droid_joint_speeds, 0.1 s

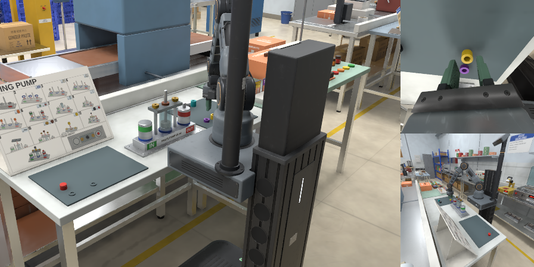R joints 42 35 113 0 32 28, 371 -279 52, 0 0 -100, -94 -35 0, 37. Torso joints 510. Base. Camera -704 1057 730, 59 -69 -43, -75 -66 4

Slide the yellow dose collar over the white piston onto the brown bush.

[0.00, 0.23, -0.03, 0.00, -0.19, 0.00, 0.61, 0.001, 0.000, 0.000, 0.00]
